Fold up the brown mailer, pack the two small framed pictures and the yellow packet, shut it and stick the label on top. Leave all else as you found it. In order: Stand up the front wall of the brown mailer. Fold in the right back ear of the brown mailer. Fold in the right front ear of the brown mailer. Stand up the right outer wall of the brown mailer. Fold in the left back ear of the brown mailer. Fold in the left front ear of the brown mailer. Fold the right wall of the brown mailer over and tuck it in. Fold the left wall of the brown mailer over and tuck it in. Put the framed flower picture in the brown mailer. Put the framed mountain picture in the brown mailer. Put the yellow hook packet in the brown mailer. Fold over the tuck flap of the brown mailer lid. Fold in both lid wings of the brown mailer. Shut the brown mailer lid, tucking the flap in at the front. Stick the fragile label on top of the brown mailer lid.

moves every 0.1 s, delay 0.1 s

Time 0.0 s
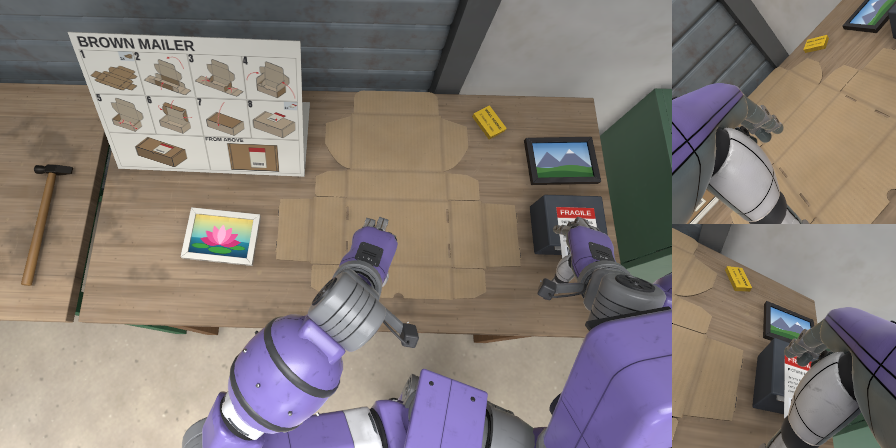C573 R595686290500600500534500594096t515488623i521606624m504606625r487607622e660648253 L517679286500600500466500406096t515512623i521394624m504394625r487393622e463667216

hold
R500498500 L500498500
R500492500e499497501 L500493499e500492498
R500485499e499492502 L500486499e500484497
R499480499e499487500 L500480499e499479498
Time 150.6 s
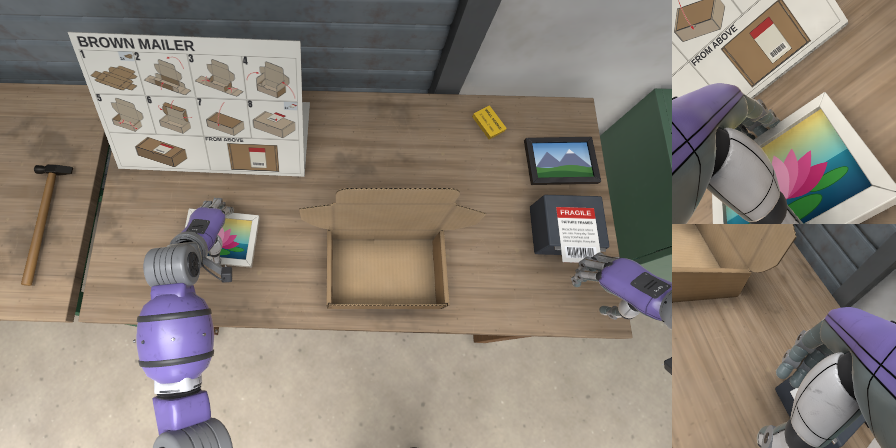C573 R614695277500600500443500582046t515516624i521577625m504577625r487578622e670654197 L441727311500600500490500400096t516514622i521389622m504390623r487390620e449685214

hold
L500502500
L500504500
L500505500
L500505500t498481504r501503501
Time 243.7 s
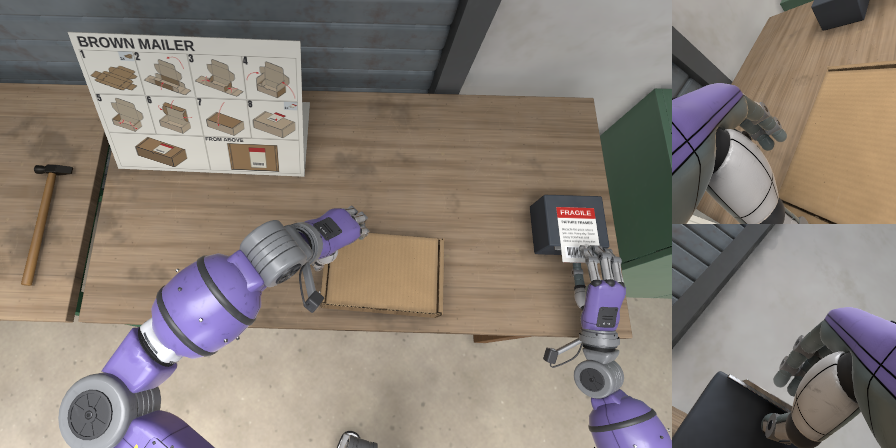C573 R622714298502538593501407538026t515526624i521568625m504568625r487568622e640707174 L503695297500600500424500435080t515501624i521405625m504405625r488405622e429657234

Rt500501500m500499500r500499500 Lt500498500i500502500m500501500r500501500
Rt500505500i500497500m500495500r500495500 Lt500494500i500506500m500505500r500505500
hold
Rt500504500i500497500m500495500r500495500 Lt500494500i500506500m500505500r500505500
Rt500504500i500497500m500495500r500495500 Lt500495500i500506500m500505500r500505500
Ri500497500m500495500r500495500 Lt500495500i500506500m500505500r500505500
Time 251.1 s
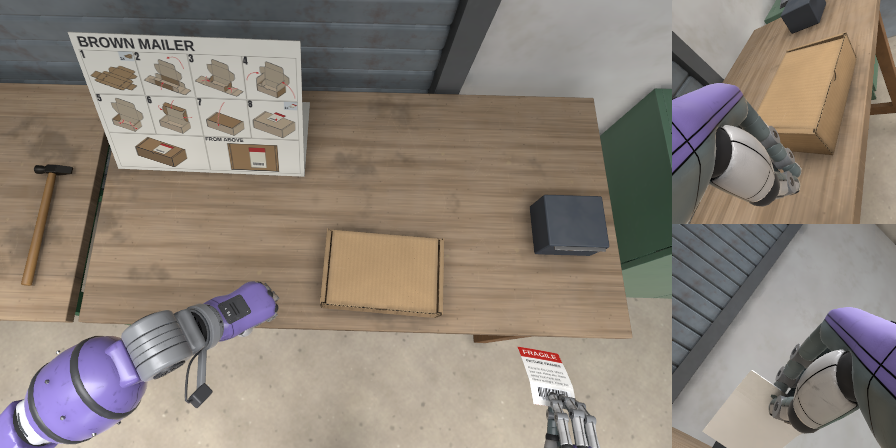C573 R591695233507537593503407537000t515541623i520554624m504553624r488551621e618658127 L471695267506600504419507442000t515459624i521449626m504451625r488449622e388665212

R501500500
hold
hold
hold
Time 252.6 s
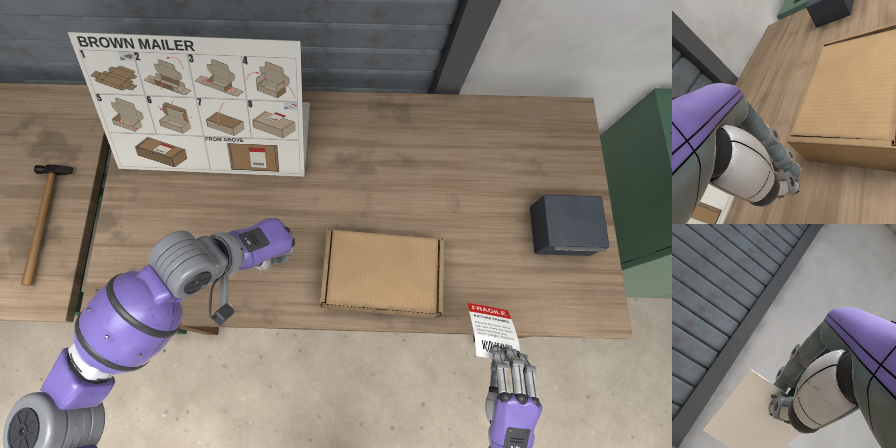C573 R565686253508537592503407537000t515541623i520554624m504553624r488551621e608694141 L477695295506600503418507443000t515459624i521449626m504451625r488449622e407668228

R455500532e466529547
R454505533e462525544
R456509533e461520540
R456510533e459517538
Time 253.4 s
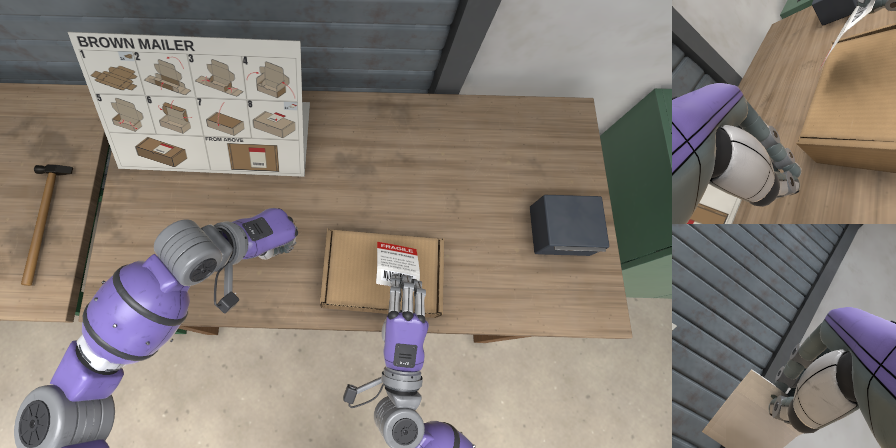C573 R526690282508537593503407537000t515541623i520554624m504553624r488551621e574713177 L478694298506600504419507442000t515459624i521449626m504451625r488449622e409668229

R500500500
L500500500
hold
hold
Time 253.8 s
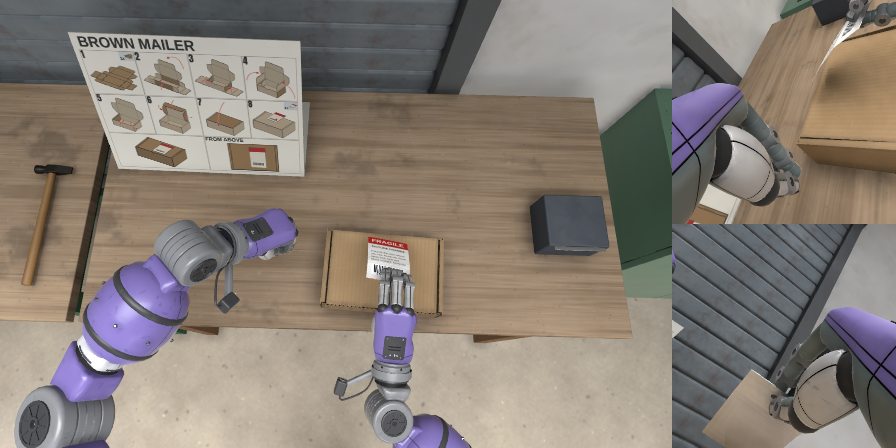C573 R524691283508537593503407537000t515541623i520554624m504553624r488551621e572713178 L478695298506600504419507442000t515459624i521449626m504451625r488449622e409668229

hold
R501501501
hold
hold
hold
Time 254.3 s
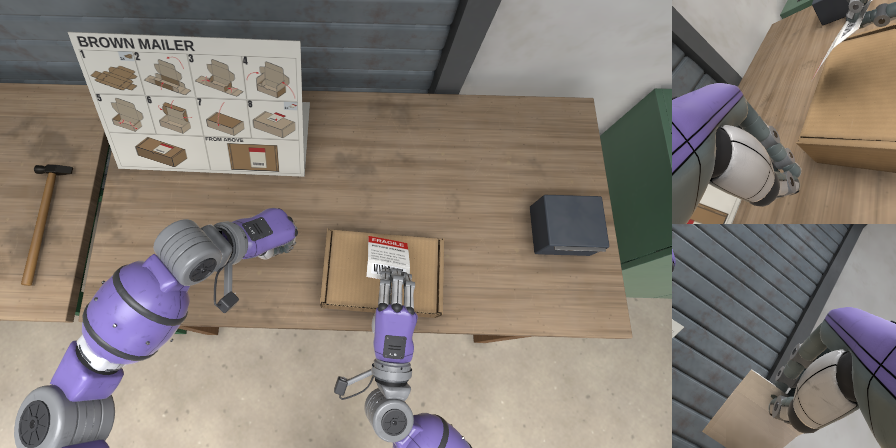C573 R524691284508537593503407537000t515541623i520554624m504553624r488551621e572713178 L478695298506600504419507442000t515459624i521449626m504451625r488449622e409668229

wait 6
Rm500499500
hold
hold
hold
hold
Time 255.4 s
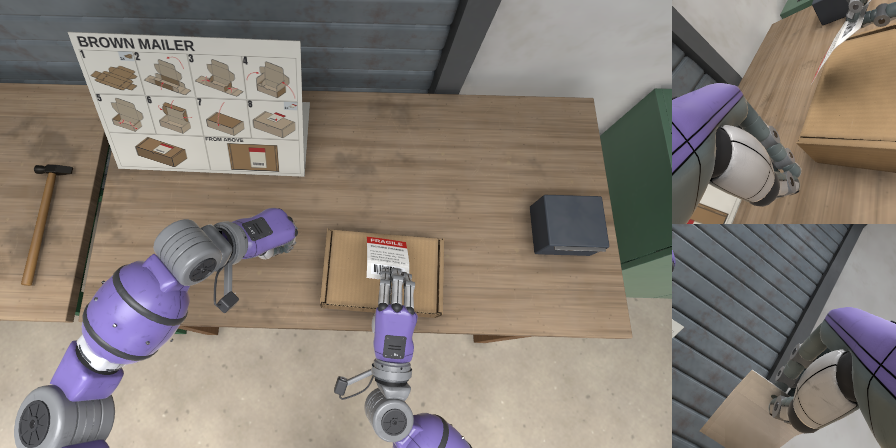C573 R524691284508537593503407537000t515542623i520554624m504553624r488551621e572713178 L478695298506600504419507442000t515459624i521449626m504451625r488449622e409668229

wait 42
R500510507 L520504508
R501519513 L538507515
R501518507 L538507512
R500513496 L529505505
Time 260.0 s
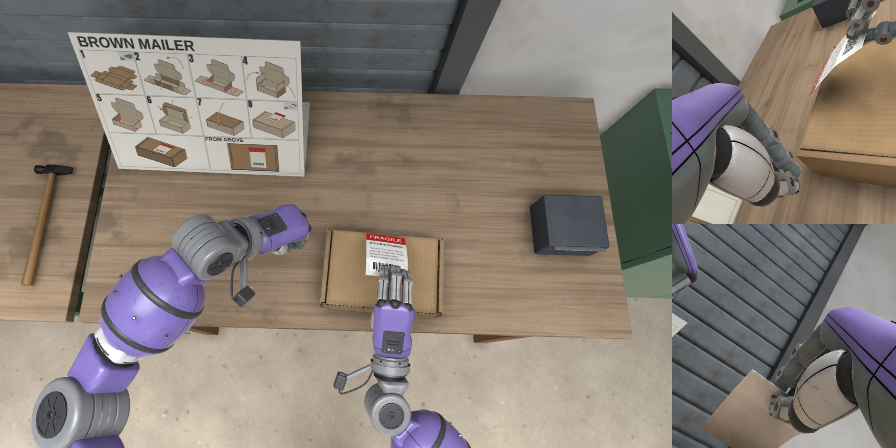C573 R524695286508537593503407537000t515542623i520554624m504553624r488551621e571714178 L485696301506600504419507442000t515459624i521449626m504451625r488449622e416669233

R499511490 L523503501
R499512490 L523504501
R500513492498500500500 L523505502e515498505
R499512493497500500500 L523505501
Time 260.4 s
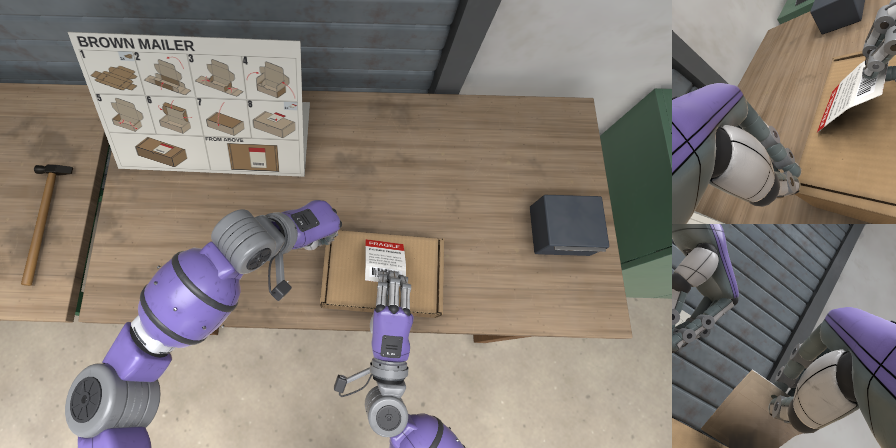C573 R524701284508537593503407537000t515542623i520554624m504553624r488551621e570716175 L497698303506600504419507442000t515459624i521449626m504451625r488449622e425669236

R499512493495500501500 L523503501
R499512494493500501500e504499498 L525505501
R500507497495500500500e504498500 L532506499
L539508497
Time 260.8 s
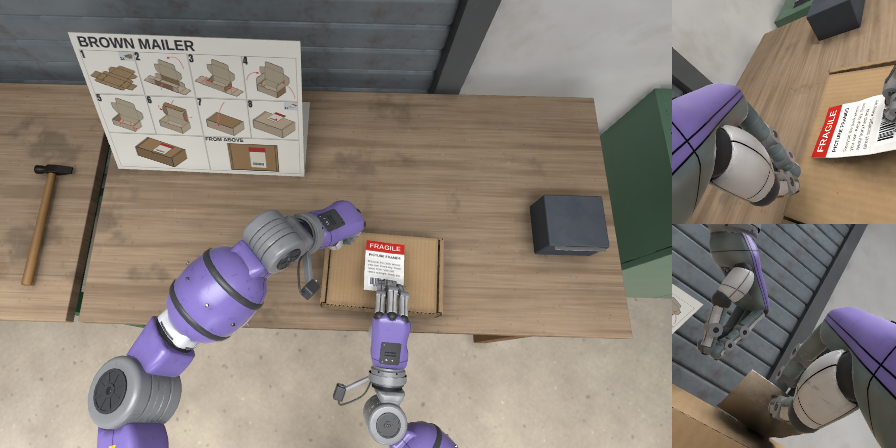C573 R524706281507544590504410544000t515542623i520554624m504553624r488551621e571717173 L507700303506600504419507442000t515459624i521449626m504451625r488449622e433669238

L540511497
R500500500 L534513497
L521517498
L507518499
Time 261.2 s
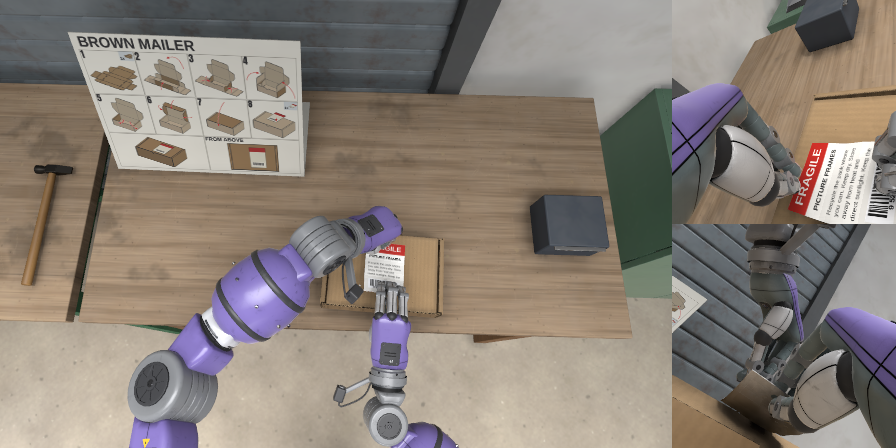C573 R524707280507545589503411545000t515542623i520554624m504553624r488551621e572717173 L524705302506600504419507442000t515459624i521449626m504451625r488449622e446670239

L500515500
L500510500
L500508500
L500507499
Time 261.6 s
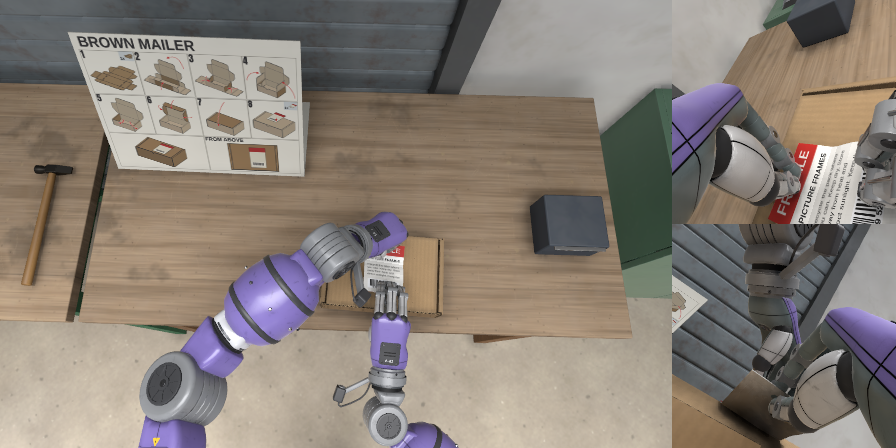C573 R524707281507545589503411545000t515542623i520554624m504553624r488551621e572717173 L525711302506600504419507442000t515459624i521449626m504451625r488449622e447673238

R500500501499500500500 L499508496t501492497i500505498m500501499
R500501502498500500500m500497499 L499508493i500506498
R501502503497500501500 L499507491t501496499i500504498m500500499
L499507490t502495499i499506498m501502500
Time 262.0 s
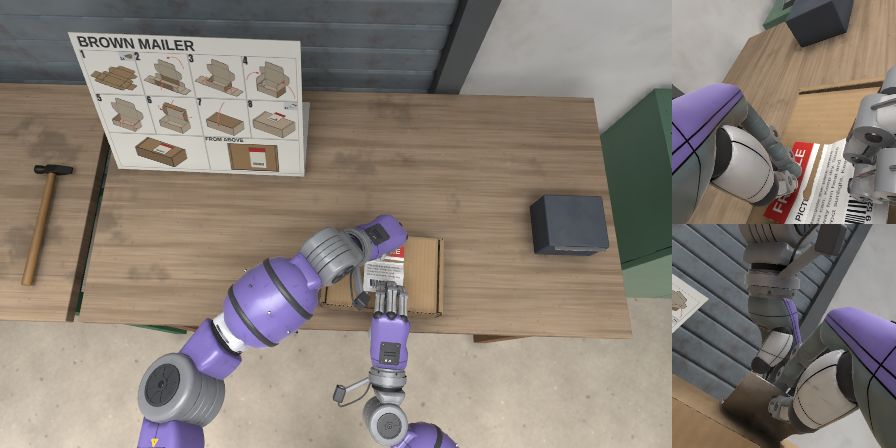C573 R524707281507546588503411546000t515542623i520554624m504554625r488551621e572717173 L525712301506600505419508442000t514457623i522449626m504450625r488449622e446674238

R501502503498500500500 L498507490t502494498m501502499
R500502503498500500500 L499507489
R500501502498500500500 L499507493
hold
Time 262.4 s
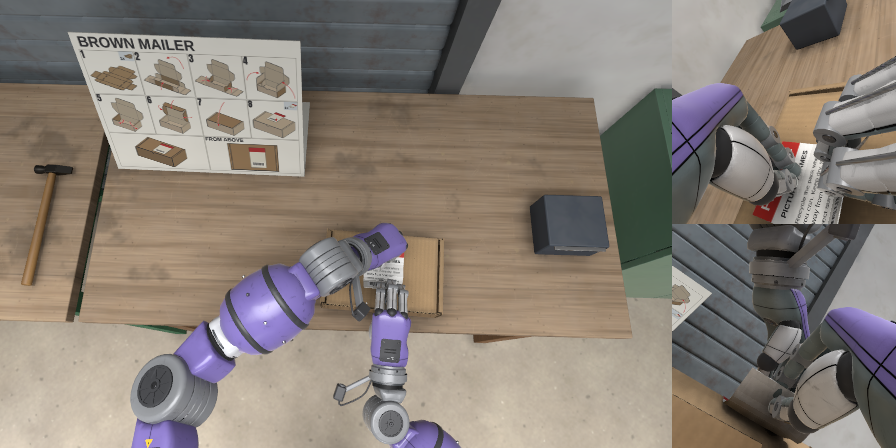C573 R524708281507549587504413549000t515542623i520554624m504554625r488551621e572716174 L525712297506600505419508442000t514456623i521448626m504450625r488449622e443675237

hold
hold
Rt500502500i500498500m500498499
Rt501500500i500499500m500499500
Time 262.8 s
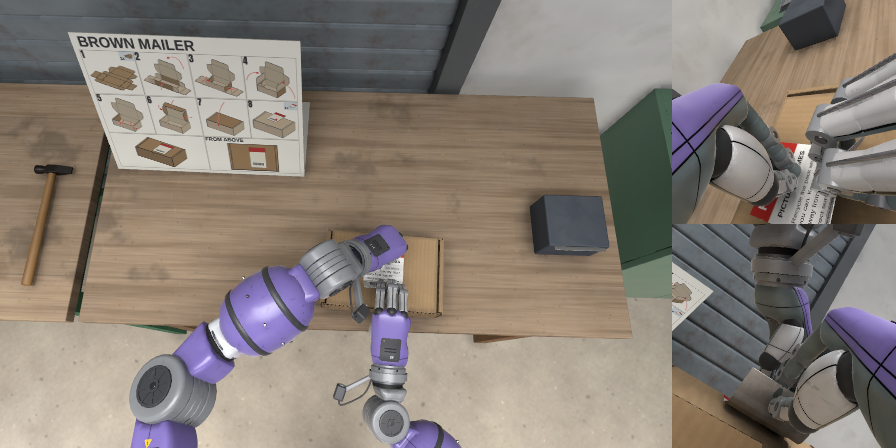C573 R524708281507550586504413550000t515542623i520554624m504554625r488551621e572716174 L525712296507600505419508442000t514456623i521448626m504450625r488449622e443675237

Rt500499500i500501500m500501500r500501500
Rt500498500i500502500m500502500r500502500
Rt500498500i500503500m500503500r500503500
Rt500497500i500503500m500503500r500504500
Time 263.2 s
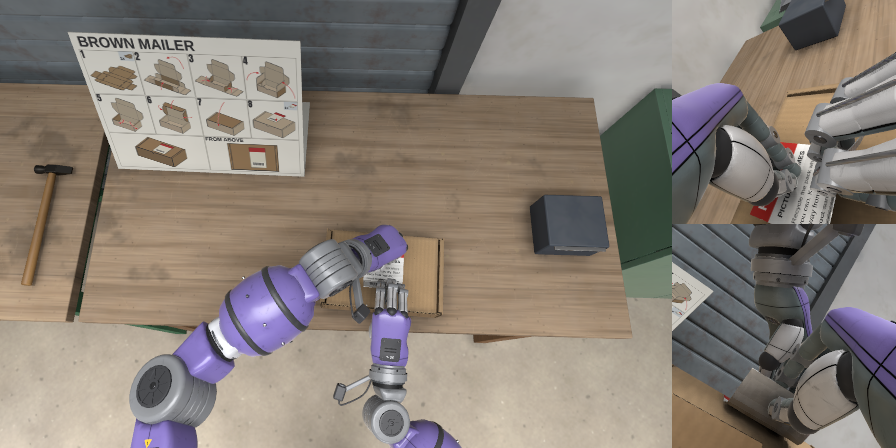C573 R524708282507550586504413550000t515540623i520555625m504555625r488551621e572716174 L525712296507600505419508442000t514456623i521448626m504450625r488449622e443675237

Rt500492500i500506500m500507500r500509500
Rt500490501r500510501
Rt500490501m500505500
Rt500492501i501502501
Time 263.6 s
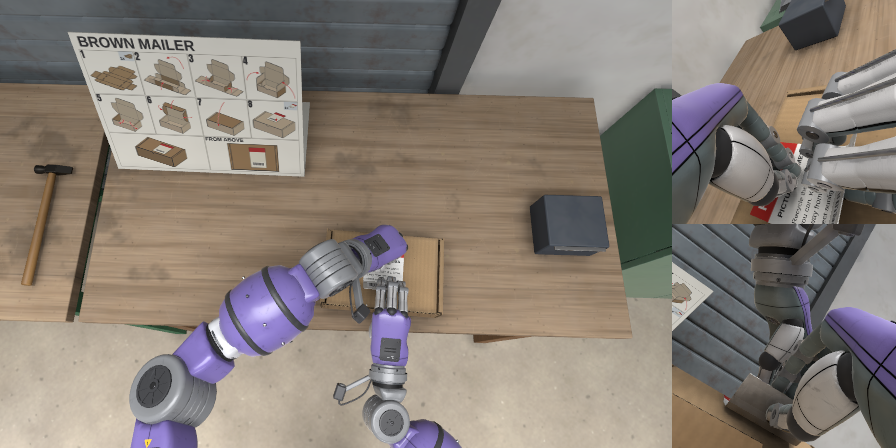C573 R524708282507550586504413550012t515534624i520561625m504561625r488560621e572716174 L525712296507600505419508442000t514456623i521448626m504450625r488449622e443675237

R500501500t500494501 L499506497
R500500498 L499507496e496499500
R500499497 L498507495e496500500
R500498497t501499500 L498507494
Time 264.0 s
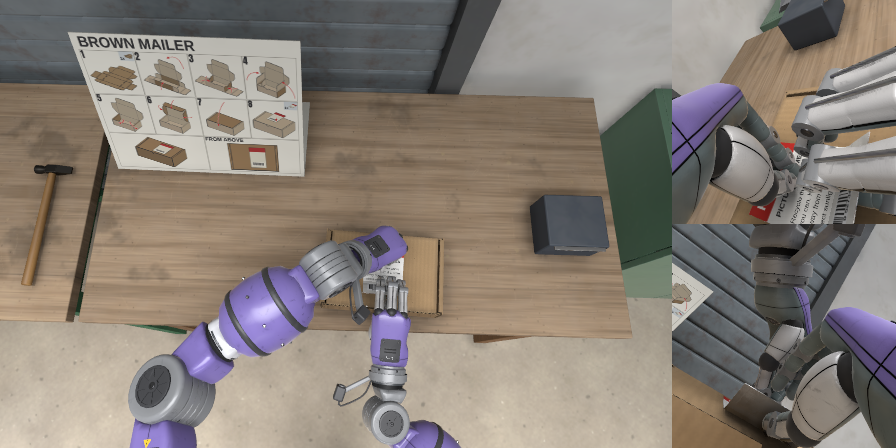C573 R524707281507550586504413550021t515526625i521563626m504563625r488563622e572716174 L525712296507600505419508442000t514456623i521448626m504450625r488449622e442675238

R500498495t500501500 L499507494i499507497m500504499r500502500
R499498492t500503500 Lm500502499r499500500
R499498490t501505499
R499498489t501507499 Lr500499500
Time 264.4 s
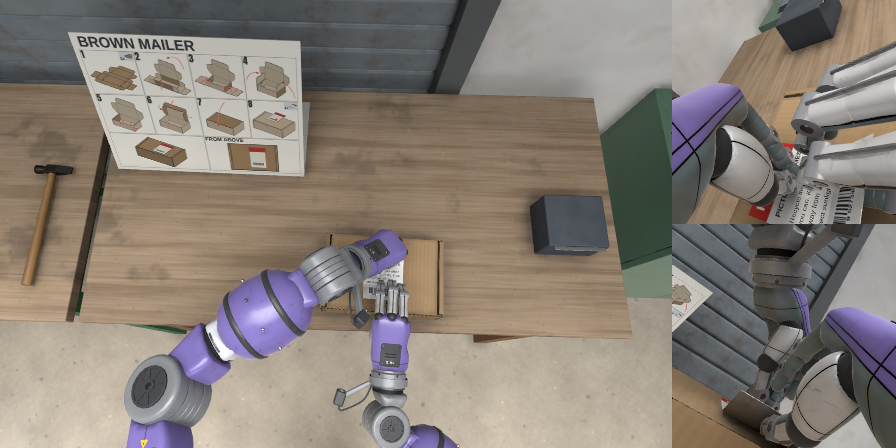C573 R524707279507550586504413550024t515523625i521563626m504563625r488563622e573716172 L525712294506600505419508442000t514457623i521449626m504451625r488450622e441675237

R498498487t501507498
R498499482t500508498
R498499477t500508498e507503486
R497499474t500509498e507503485
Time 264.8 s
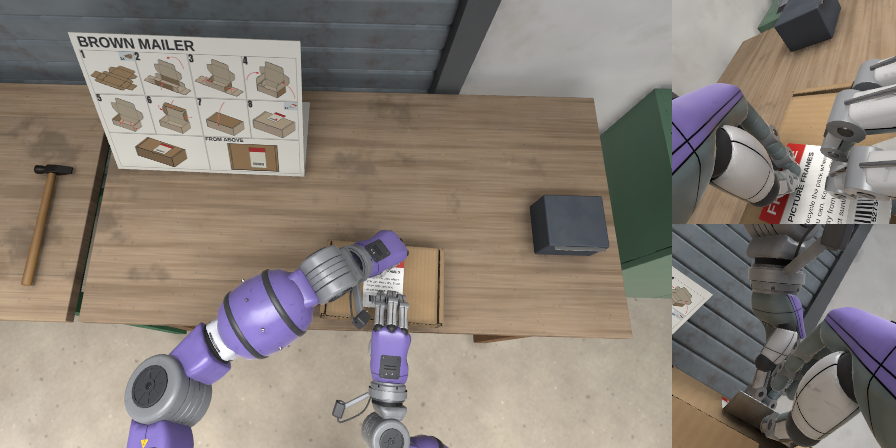C573 R523707274507550586504413550022t515526625i521563626m504563625r488563622e574718168 L525712294507600504419508443000t515457623i521449626m504450625r488449622e441675237

R497500478t500509498e505503486
R498499487
Rt500507498
hold
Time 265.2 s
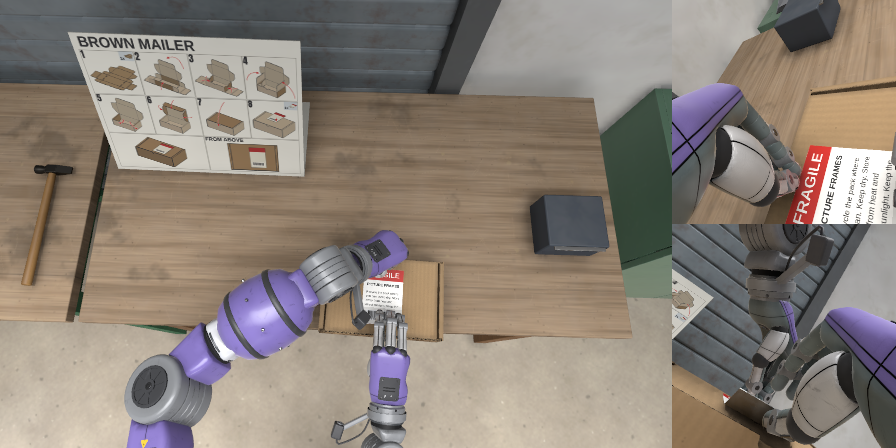C573 R523708266507550586504413550018t515530625i521563626m504563625r488563622e576719164 L525711294507600504419508443000t516457623i521448626m504450625r488449622e441675237

Rt500506498
R500498499498500501500t500505498 L498510501
R500498501494500501500 L498512501
R500498502492500501500 L498514501
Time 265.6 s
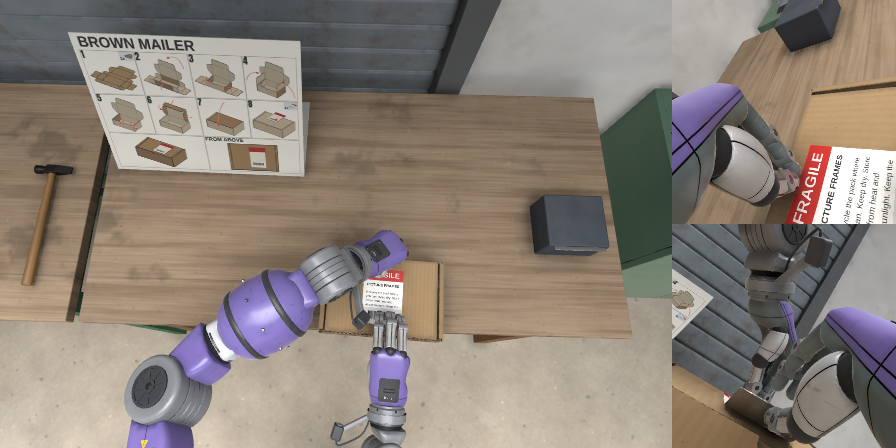C573 R523708265507551586504414551016t515532624i521563626m504563625r488563622e576719164 L525711294507600504419508442000t516456623i521448626m504450625r488449622e441675237

R501499502491500501500t500502499 L498516501
R501500503489500501500 L498517501t500495499i500506498
R501499504485500501500t499500500 Lt500496498
R500499504483500501500t500499501
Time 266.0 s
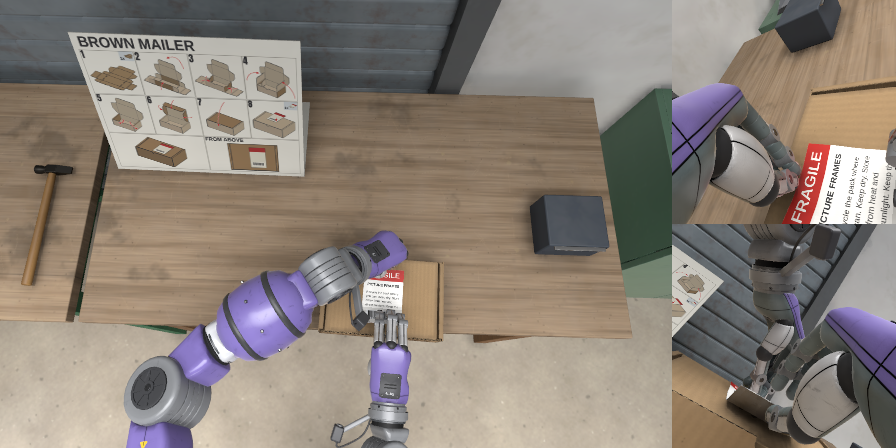C573 R523708266506562578505422562014t515534623i521563626m504563625r488563622e576717167 L525712294507600505419509442000t515456623i521448626m504450625r488449622e441675237

R500500504483500501500t499498501e501489521 Li499505498
R501501502486500501500t500498501 L498517501
R500501499492499501500 Lt500496498
R500501497t500498501
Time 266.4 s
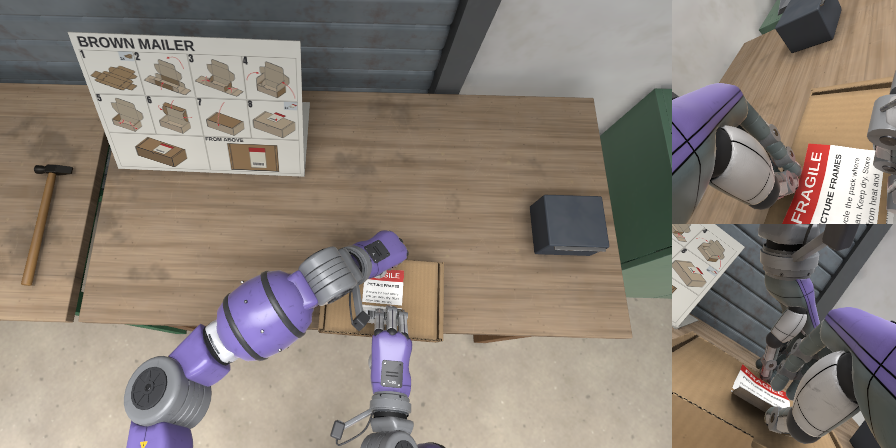C573 R523708266505579561506438578015t515532624i521563626m504563625r488563622e576713175 L525712294507600505419509443000t515457623i522449626m504451624r488449622e441675237

R501501497499500500500
R500501497498501500500t500499500
R500501497 Li500503499
R500501497499500500500
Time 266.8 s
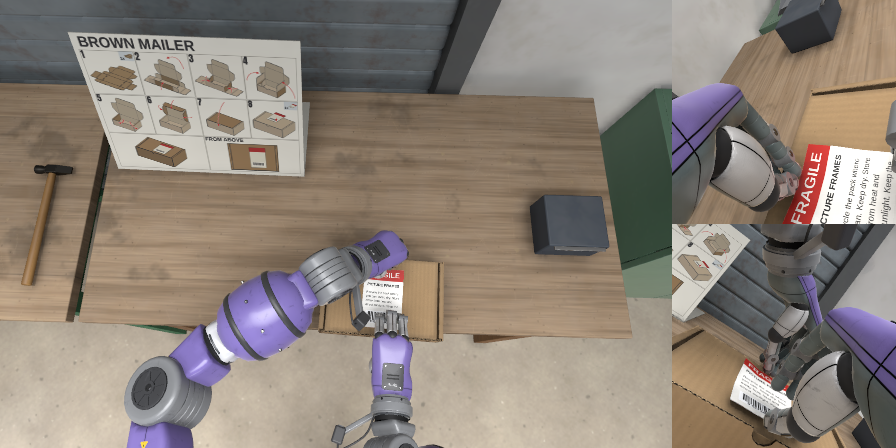C573 R523709264505581559506441581017t515530625i521563626m504563625r488563622e576713175 L526712294508600505419509443000t515458622i522449625m504451624r488449622e441676237

R500501497499500500500 Lt500496499
R500502498
R500502500499500500500 Lt499496498m500501500
hold
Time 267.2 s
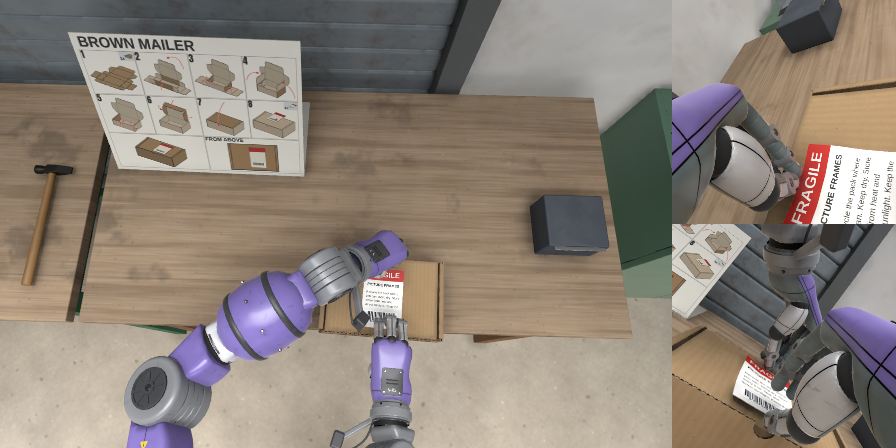C573 R522709262505581558507442581017t515530624i521563626m504563625r488563622e576714174 L526712294508600505419509443000t515458622i522449625m504451624r488449622e441676237

hold
Li500502499
Lt499496499
hold
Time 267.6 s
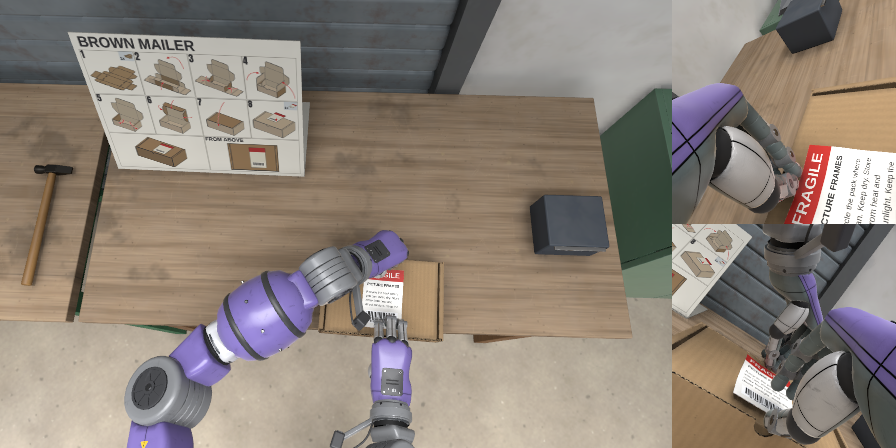C573 R523709261505582557507442582017t515530624i521563626m504563625r488563622e576714174 L526712294508600505419509443000t515458622i522450625m504452624r488449622e441676237

hold
R500501502
Li500502500
Lt499497498
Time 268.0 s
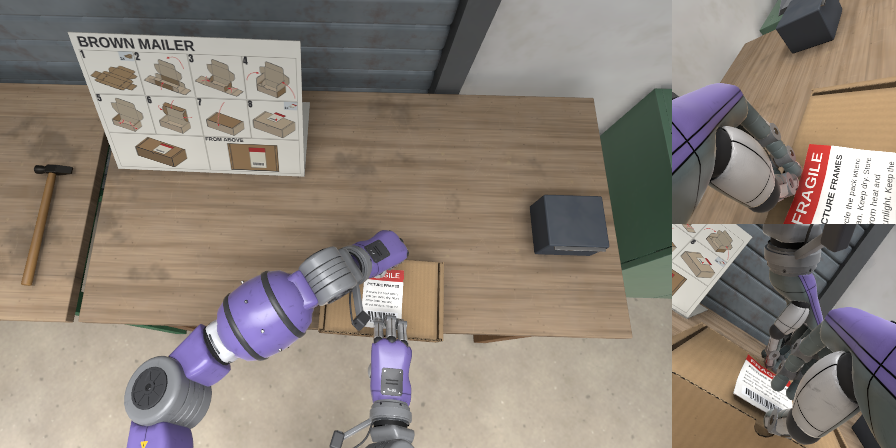C573 R522709262505582557507442581017t515530624i521563626m504563625r488563622e576714174 L526712294508600505419509442000t515458622i522449625m504452624r488449622e441676237

Li500501500
R500501500 L497516500t499501500i500498501m500499501
R500502492 L497513500t500496499i500500499m500500501
R499504483 L498509500499500501500t501494499i500501499m499500500
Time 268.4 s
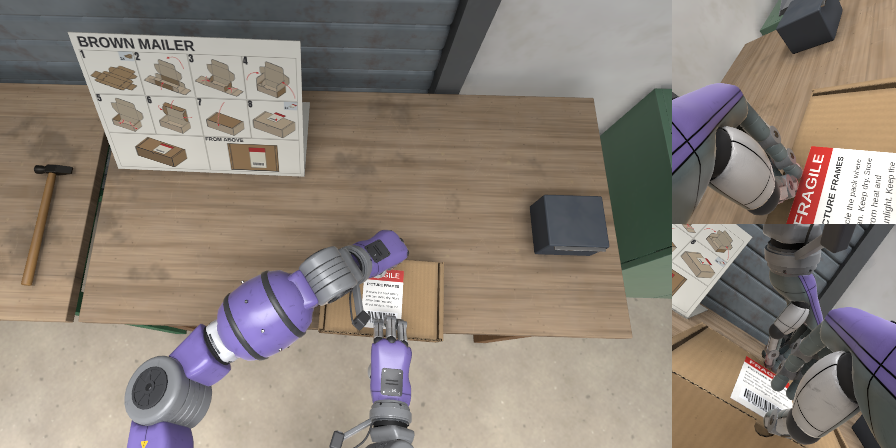C573 R522709261505582557507442581017t515530624i521563626m504563625r488563622e576714174 L526712294508600505419509443000t514459622i522451625m504452624r488449622e441676237

R497510481503500500500 L498505500i499502499m500501500
R495516483507500499500 L499501500t501494499
R494520489510500499500e502509475 L500498502500500500500i499504499m501500500
R494523494511500499500e501507477 L500495504t501494499
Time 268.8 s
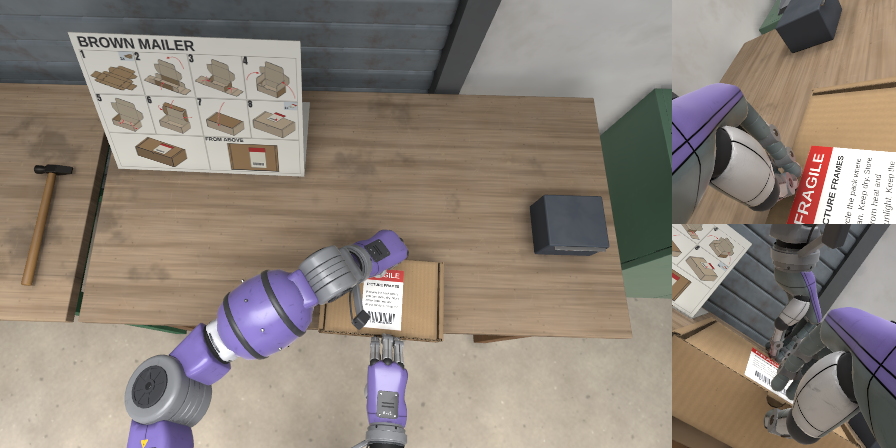C573 R521714253505577563506437577017t515530624i521563626m504563625r488563622e577717166 L526711294507600505419509443000t514458623i522449626m504452625r488449622e441676237

R496521499509499499500 L500491505i499505498m500501499
R497517502506499500500 L500488504
R499513505 L500485503
R500509509 L501482503t501494498i499506498
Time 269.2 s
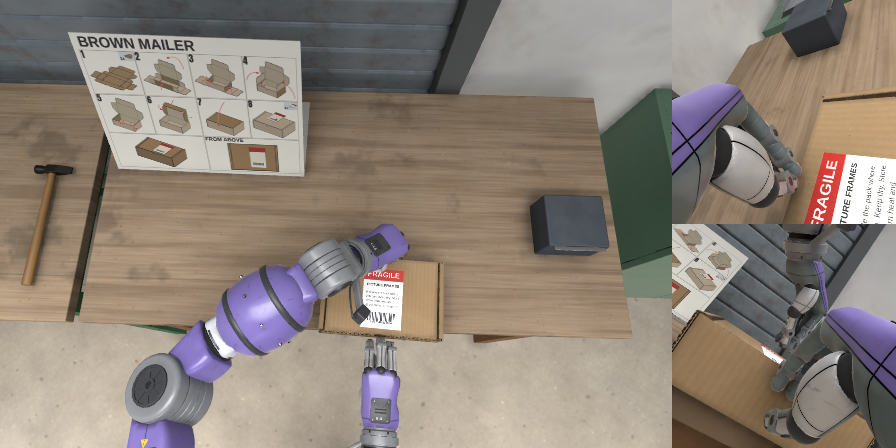C573 R519722254505570572505428569017t515530624i521563626m504563625r488563622e576720159 L525707296508600505419509443000t514457623i521449626m504451625r488449622e442674238

R501505513 L501489504i499505498
R501502516 L500496506500500501500t501499500i500503499m500501500
R502501518 L499500507m500501500
R502501519 L500500507499500501500m500501500
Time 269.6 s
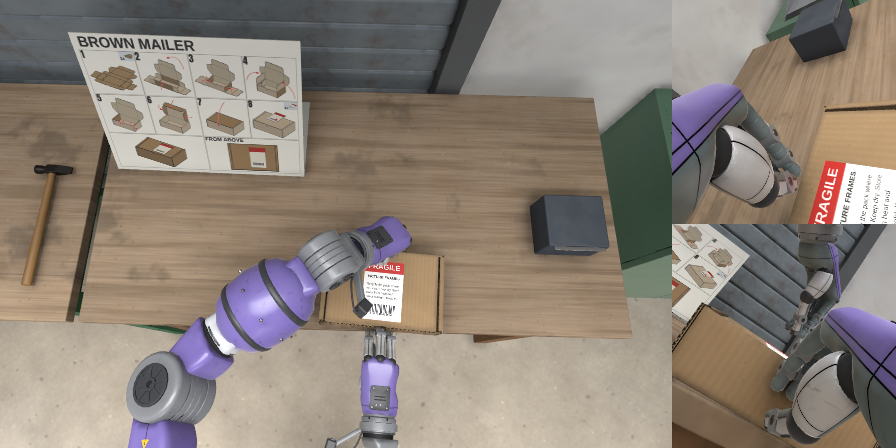C573 R519723259505569572505428569017t515530624i521563626m504563625r488563622e575720161 L526703298507600505419509443000t514458623i521449626m504451625r488449622e443671239

R502501518500500500500e498497514 L500501507499499501500m500500499
R502501517e499497513 L500501507i499502499
R501501511e499498508
L500499502500500500500
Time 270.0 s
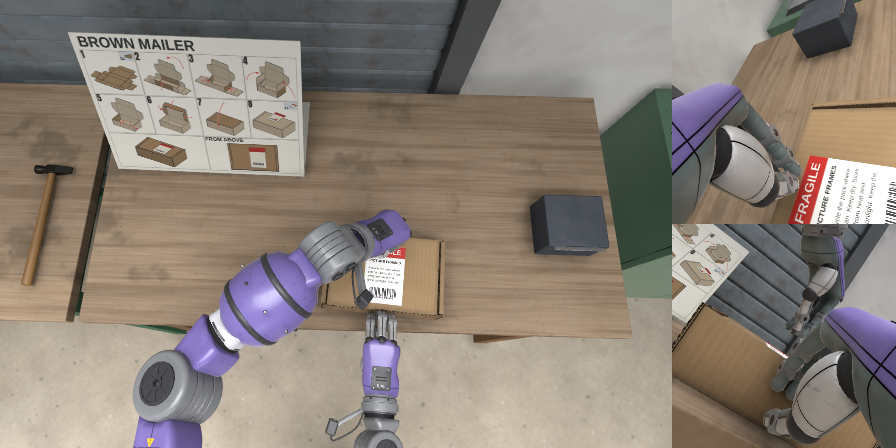C573 R520723267506569572505428569017t515530624i521563626m504563625r488563622e574719166 L525703301506600504419507442000t515458623i521448626m504450625r488449622e446670239

Li500503499m500501500
hold
L500502501t500499499
R500501501 L501509504
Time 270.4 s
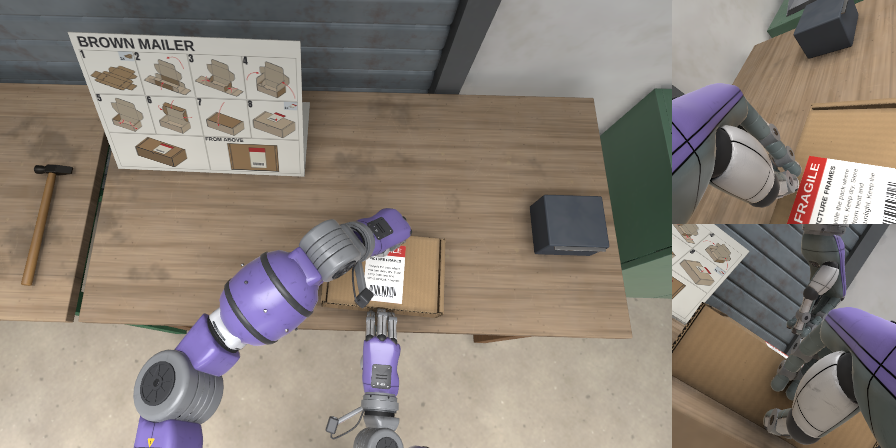C573 R520723267505569572505428569017t515530624i521563626m504563625r488563622e574719167 L526703301506600504419507442000t515458623i522448626m504450625r488449622e446669239

R500501502 L502516506500501500500
R500501502500501500500 L502518506
R500501503 L501515505500501500500
L500511503
